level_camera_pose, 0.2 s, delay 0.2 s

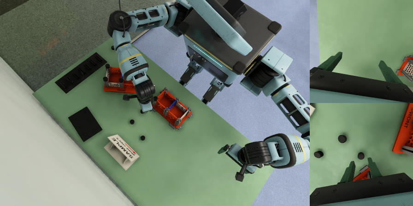R 20 973 395, 1 100 0, -30 0 95, 38. L 407 876 116, 0 100 0, -74 0 67, 110. Base. Camera 1028, 7 91 40, 100 -8 0
R505743349501600500470500595038 L602719279500600500426500567110 B500500500

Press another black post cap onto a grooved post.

R505745349
